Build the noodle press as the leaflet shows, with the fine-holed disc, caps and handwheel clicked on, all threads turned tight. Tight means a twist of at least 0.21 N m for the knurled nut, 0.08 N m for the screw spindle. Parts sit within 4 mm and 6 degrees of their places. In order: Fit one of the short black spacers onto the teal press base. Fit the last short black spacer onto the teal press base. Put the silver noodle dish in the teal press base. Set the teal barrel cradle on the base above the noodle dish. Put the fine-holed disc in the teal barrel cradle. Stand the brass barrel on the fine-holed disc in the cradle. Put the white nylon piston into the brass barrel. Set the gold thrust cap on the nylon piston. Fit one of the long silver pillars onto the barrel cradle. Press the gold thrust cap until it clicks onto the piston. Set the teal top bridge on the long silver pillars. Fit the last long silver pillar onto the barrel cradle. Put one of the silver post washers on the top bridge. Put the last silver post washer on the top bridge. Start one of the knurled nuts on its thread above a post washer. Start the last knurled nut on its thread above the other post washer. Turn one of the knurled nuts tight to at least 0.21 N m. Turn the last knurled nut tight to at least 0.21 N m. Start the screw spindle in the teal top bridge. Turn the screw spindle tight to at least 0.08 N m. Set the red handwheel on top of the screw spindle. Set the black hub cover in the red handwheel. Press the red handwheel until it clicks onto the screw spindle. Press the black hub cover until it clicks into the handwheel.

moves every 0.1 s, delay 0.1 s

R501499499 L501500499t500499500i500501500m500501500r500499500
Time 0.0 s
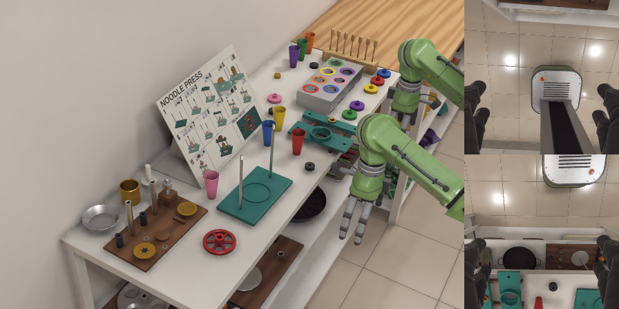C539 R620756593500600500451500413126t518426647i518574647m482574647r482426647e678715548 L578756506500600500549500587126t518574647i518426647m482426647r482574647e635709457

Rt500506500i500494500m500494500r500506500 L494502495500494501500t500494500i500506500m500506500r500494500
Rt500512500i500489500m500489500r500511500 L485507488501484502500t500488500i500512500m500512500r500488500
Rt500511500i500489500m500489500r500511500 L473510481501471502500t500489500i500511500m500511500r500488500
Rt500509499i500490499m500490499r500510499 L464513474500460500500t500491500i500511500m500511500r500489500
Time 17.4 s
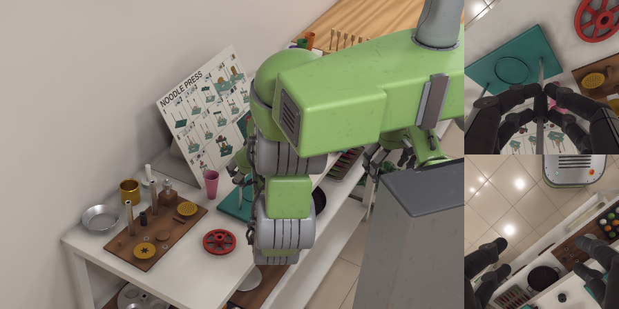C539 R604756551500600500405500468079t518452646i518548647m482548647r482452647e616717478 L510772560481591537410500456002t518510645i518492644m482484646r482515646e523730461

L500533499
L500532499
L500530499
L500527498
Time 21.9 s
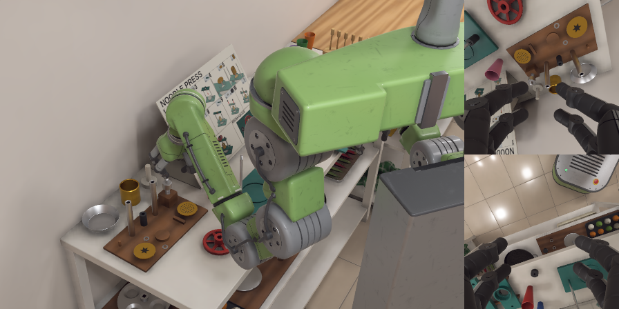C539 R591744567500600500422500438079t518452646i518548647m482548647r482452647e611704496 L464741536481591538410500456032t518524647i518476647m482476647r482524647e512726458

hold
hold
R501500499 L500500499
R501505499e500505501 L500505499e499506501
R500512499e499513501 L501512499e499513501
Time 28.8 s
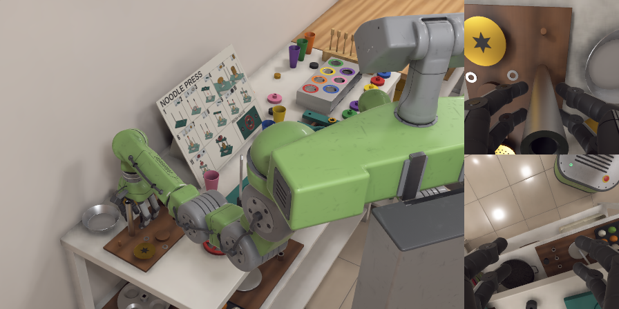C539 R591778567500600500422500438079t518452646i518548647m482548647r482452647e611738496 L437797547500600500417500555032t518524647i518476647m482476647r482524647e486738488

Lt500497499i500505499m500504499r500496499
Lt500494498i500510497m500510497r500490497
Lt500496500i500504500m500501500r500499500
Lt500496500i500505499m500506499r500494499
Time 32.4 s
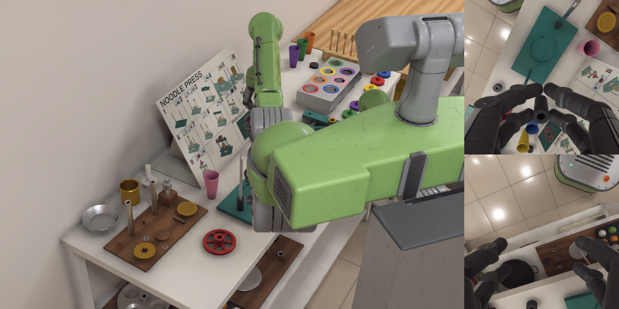C539 R591778567500600500422500438079t518452646i518548647m482548647r482452647e611738496 L524740597499600499400499507000t518509645i518494643m482484646r482516646e524702524

L514500507
L504503502501500499500
hold
hold
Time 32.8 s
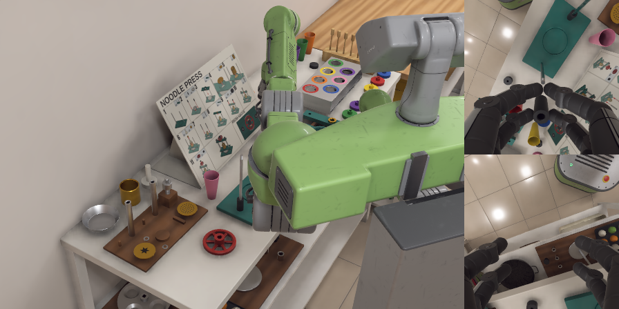C539 R591778567500600500422500438079t518452646i518548647m482548647r482452647e611738496 L532740602499600499400499507000t518509645i518494643m482484646r482516646e528694527

hold
L500499497
L500499497
L499501495
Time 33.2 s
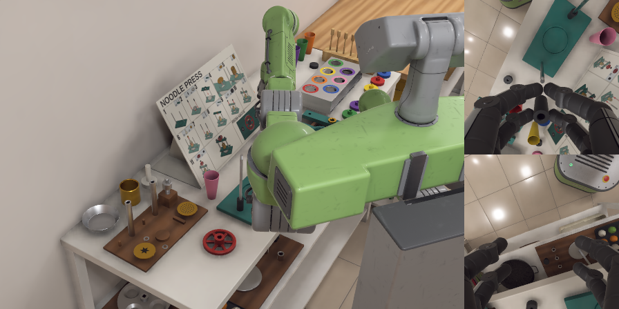C539 R591778567500600500422500438079t518452646i518548647m482548647r482452647e611738496 L532740602500600500400500507000t518509645i518494643m482484646r482516646e528695527

L497505487500500501500
L497510481
L498511482
L499509488
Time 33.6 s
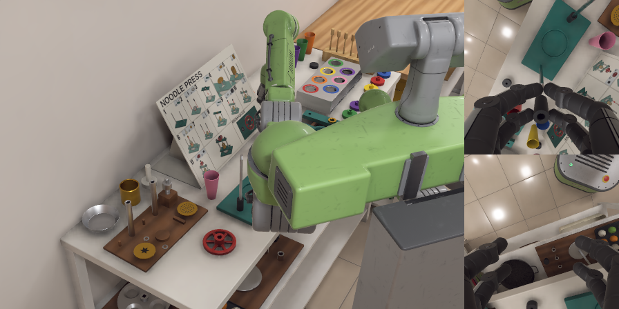C539 R591778567500600500422500438079t518452646i518548647m482548647r482452647e611738496 L531742598499600500400499507000t518509645i518494643m482484646r482516646e528703525

L499508493
L500509496
L500510498
L499509498
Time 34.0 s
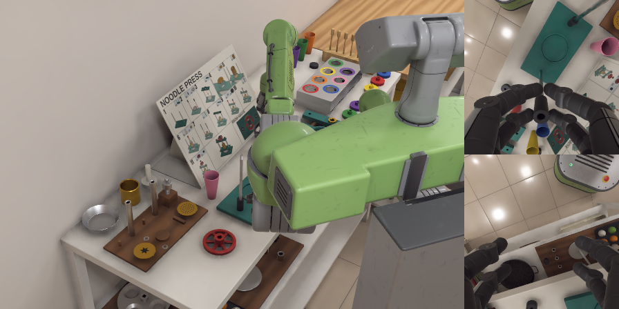C539 R591778567500600500422500438079t518452646i518548647m482548647r482452647e611738496 L531746596499600500400499507000t518509645i518494643m482484646r482516646e528709523

L499504498
hold
L500499498500500500500
hold
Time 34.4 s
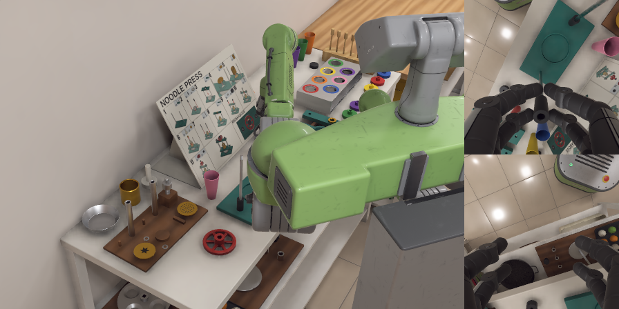C539 R591778567500600500422500438079t518452646i518548647m482548647r482452647e611738496 L531749596499600500400499507000t518509645i518494643m482484646r482516646e528710522

hold
hold
hold
L498498496
hold
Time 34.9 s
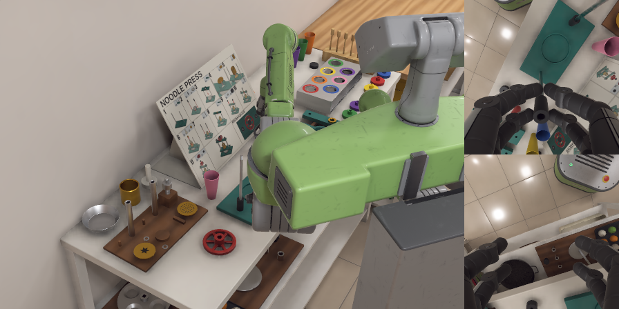C539 R591778567500600500422500438079t518452646i518548647m482548647r482452647e611738496 L531749596499600499400499507000t518509645i518494643m482484646r482516646e528710523

hold
hold
hold
L499509497506500500500
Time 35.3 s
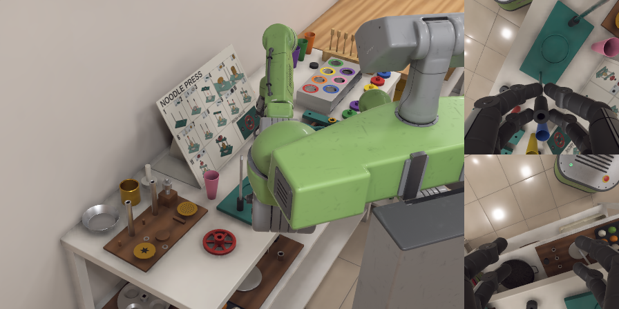C539 R591778567500600500422500438079t518452646i518548647m482548647r482452647e611738496 L531749596499600499400499507000t518509645i518494643m482484646r482516646e528710522

L499519496513500499500
L499525495517500499500
L499524495518500499500
L499526495518500499500
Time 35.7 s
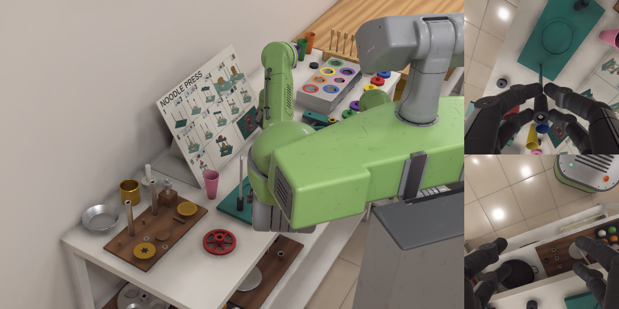C539 R591778567500600500422500438079t518452646i518548647m482548647r482452647e611738496 L531756596500598518400499506000t518509645i518494643m482484646r482515646e527725516

L499527496517500499500
L499528497514500499500
L499529497511500499500
L499530498
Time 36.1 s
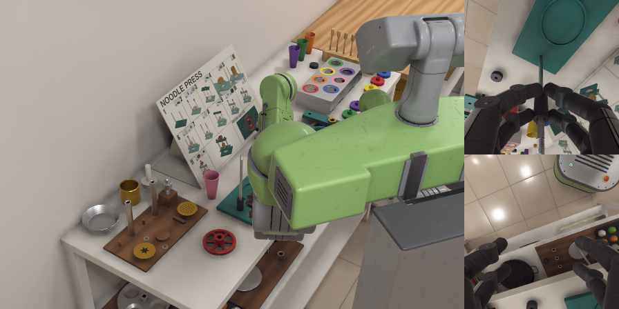C539 R591778567500600500422500438079t518452646i518548647m482548647r482452647e611738496 L531767595501592539400499506000t518509645i518494643m482484646r482515646e526743503

L499532498
L499532499501500500500
L499532499
L499532499
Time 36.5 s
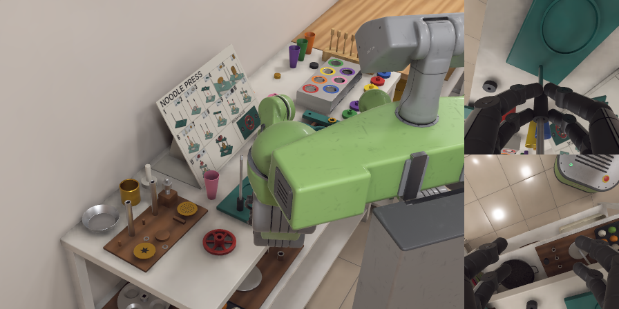C539 R591778567500600500422500438079t518452646i518548647m482548647r482452647e611738496 L531781595502591542400499506000t518509645i518494643m482484646r482515646e526750497

L499532499
L499527499
L500522499
L500515499
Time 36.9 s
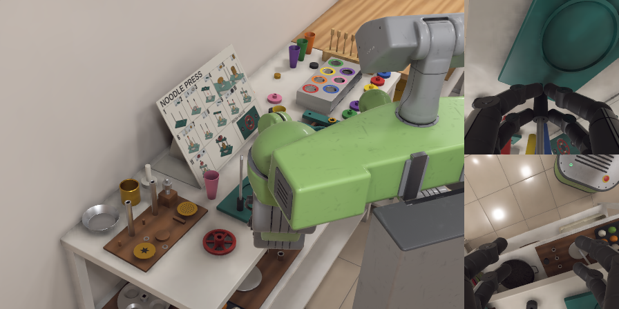C539 R591778567500600500422500438079t518452646i518548647m482548647r482452647e611738496 L531793595502591542400499506000t518509645i518494643m482484646r482515646e526753493

L499510498
hold
hold
L500499499
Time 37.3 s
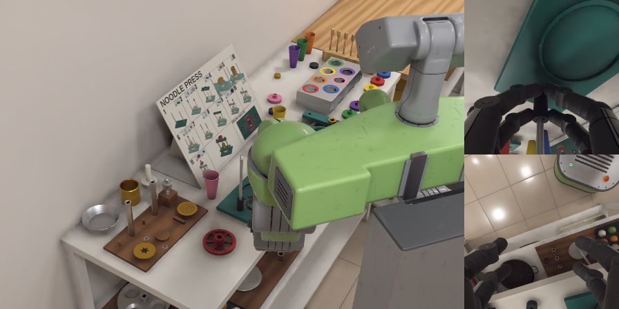C539 R591778567500600500422500438079t518452646i518548647m482548647r482452647e611738496 L531797595502591542400499506000t518509645i518494643m482484646r482515646e526754492

hold
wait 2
L500499500
hold
hold
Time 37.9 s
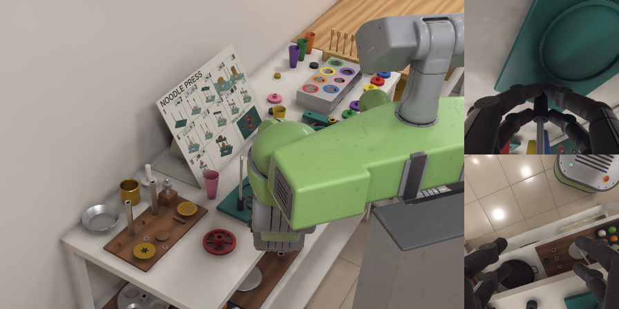C539 R591778567500600500422500438079t518452646i518548647m482548647r482452647e611738496 L531797595502591542400499506000t518509645i518494643m482484646r482515646e526754492

hold
Lt500501500i500498501m500507498r500494498
Lt500506501i500493502m500502499r500499499
Lt500511502i500487503m500496500r500505500
Lt500511501i500487502m500494500r500507500
Lt500507501m500494501r500507501
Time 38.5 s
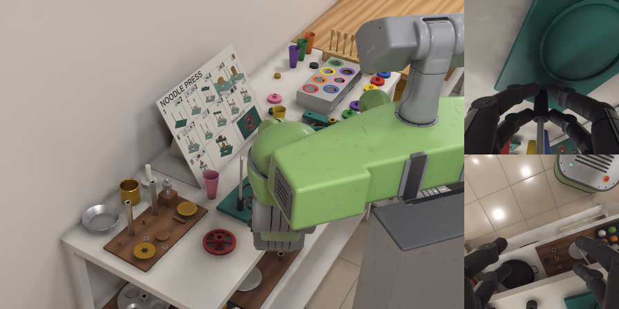C539 R591778567500600500422500438079t518452646i518548647m482548647r482452647e611738496 L531797595502591542400499506012t518515646i518488645m482483646r482516646e526754493

Li500495501r500504501
Lm500499500
hold
hold
R495499505500496500500 L499489494t500505500i500494500m500495500r500505500
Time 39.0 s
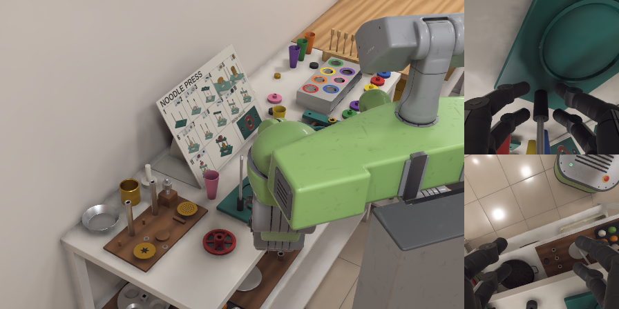C539 R591778567500600500422500438079t518452646i518548647m482548647r482452647e611738496 L531797595502590543400499506028t518522647i518478647m482478647r482522647e526754493

R490499512500492500500e494494515 L498477489t500511500i500489500m500489500r500510500e499501499
R485498518500489500500 L494463483t500515500i500484500m500484500r500515500e497502496
R484498521500487500500 L489452479t500517500i500482500m500482500r500518500e496500498
R485497518501488500500 L481446477t500517500i500482500m500482500r500519500e492496501
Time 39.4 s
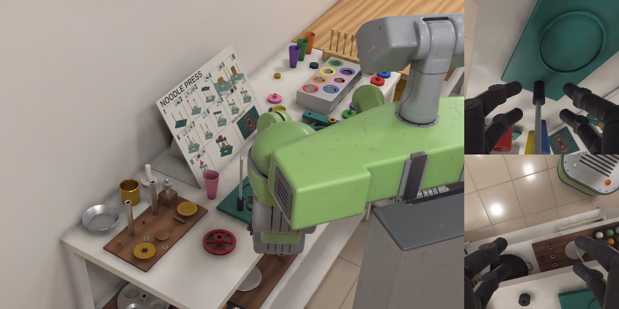C539 R587778573500600499430499429079t518452646i518548647m482548647r482452647e609737501 L529786591502590543400499506053t518535647i518466647m482466647r482534647e525755491

R489498512501492500500 L473446479t500518500i500482500m500481500r500519500e489491505
R494499505501496500500 L464450481499499500500t500518500i500482500m500481500r500518500
R498499501 L457453483499498500500t500517499i500482499m500482499r500517499
L451459485499497500500r500512499
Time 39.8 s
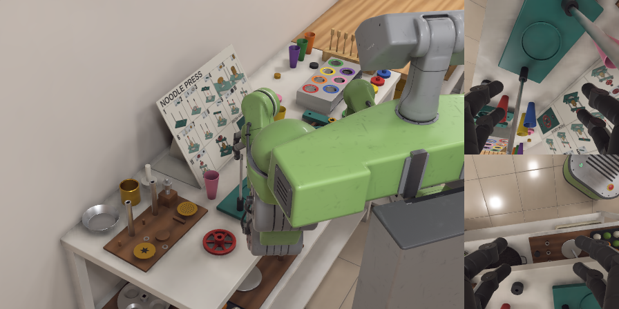C539 R583778578500600500438500422079t518452646i518548647m482548647r482452647e606736507 L517765583501590543400499505099t518558647i518443647m482443647r482557648e521752491

L447463486499496500500
L443469486499494500500m500498500
L442473485499492500500i500499500
L442477480499490500500
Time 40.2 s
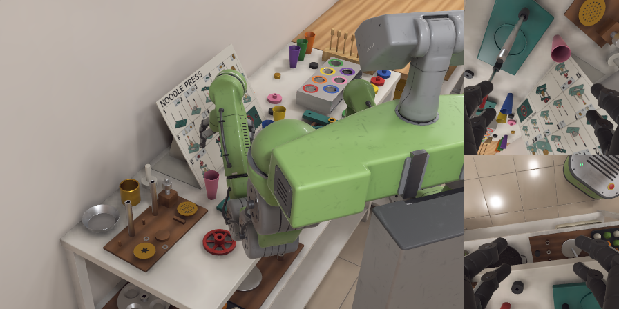C539 R583778578500600500438500422079t518452646i518548647m482548647r482452647e606736507 L495750577499590543400499499116t518566646i518434646m482434646r482566647e511746495

L444480475500487500500
L446484469500484501500t500500501
L449488464499482501500
L453492458499480500500
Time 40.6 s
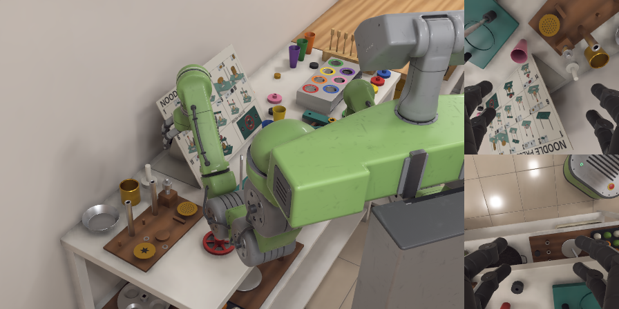C539 R583778578500600500438500422079t518452646i518548647m482548647r482452647e606736507 L471743566491590541402499479117t518566647i518434646m482434646r482566647e501742493

L457496454499479500500
L460501450499479500500
L463504448499480501500
L466508446500480501500
